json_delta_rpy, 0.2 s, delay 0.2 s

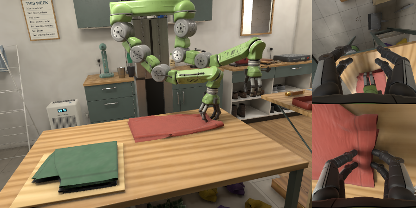R 400 214 18, 0 -12 -99, -6 99 -12, 33, tips 18 -23 147, 18 26 147, -18 25 147, -18 -24 147. L 420 464 149, 0 0 -100, 97 -26 0, 60, tips 18 38 147, 18 -38 147, -18 -38 147, -18 38 147. Base. Camera 1427 -286 488, -93 18 -31, 21 98 -7

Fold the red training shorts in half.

{"right": {"position": {"x": 0.0, "y": -2.6, "z": 0.0}, "rotation": {"roll": -0.4, "pitch": -0.2, "yaw": 0.0}, "grip": 0.15, "thumb": {"thumb_x": 0.0, "thumb_y": 2.8, "thumb_z": 0.1}, "index": {"index_x": 0.0, "index_y": -2.8, "index_z": 0.1}, "middle": {"middle_x": 0.0, "middle_y": -3.0, "middle_z": 0.2}, "ring": {"ring_x": 0.0, "ring_y": 2.8, "ring_z": 0.1}}, "left": {"grip": 0.48}}
